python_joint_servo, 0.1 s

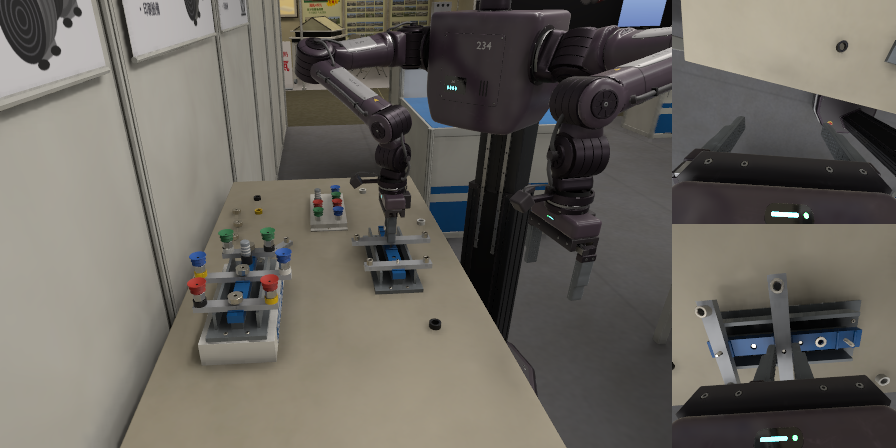R joints 89 18 -115 109 -66 -9 39, 359 -40 80, 0 0 -100, -64 -77 0, 22. L joints 123 69 -135 106 -74 7 92, 436 383 190, 0 0 -100, -52 -86 0, 110. Torso joints 814. Base. Camera 1149 624 609, -61 -66 -44, -73 68 -2
right.servo_j([1.551, 0.321, -2.005, 1.906, -1.157, -0.162, 0.678])
right.gripper.move(0.022)
left.servo_j([2.150, 1.198, -2.350, 1.843, -1.291, 0.129, 1.610])
left.gripper.move(0.110)
torso.move(0.814)
base.move(0.000, 0.000, 0.000)

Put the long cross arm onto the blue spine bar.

right.servo_j([1.536, 0.317, -2.014, 1.889, -1.144, -0.173, 0.666])
right.gripper.move(0.000)
